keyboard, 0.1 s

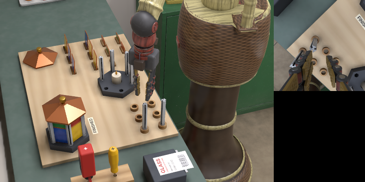R 21 1024 1209, 0 100 2, -92 -1 38, 30. Base. Camera 2111, 0 65 76, 100 0 0

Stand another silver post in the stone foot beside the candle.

> d1 f1 s7
